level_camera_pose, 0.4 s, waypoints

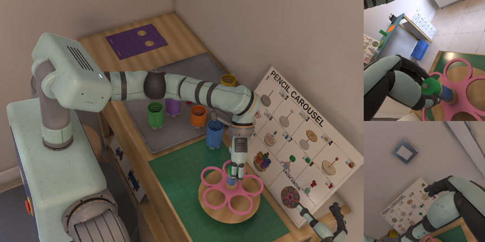R 291 749 413, -22 6 97, 91 37 18, 81, tips 13 -10 103, 18 89 104, 3 90 105. L 155 936 633, 0 100 1, 0 -1 100, 29, tips 14 -18 105, 18 -60 105, 3 -59 104. Base. Camera 1116, 1 75 66, 100 -1 0
R573687353478506597591537518081t500500500i500500500m500500500 L539734408500600501500499600029t500500500i500500500m500500500 B500500500

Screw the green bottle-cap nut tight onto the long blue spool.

R572687354478507597591537518081 L539734408500600501431499573038t500504500i500495500m500495501
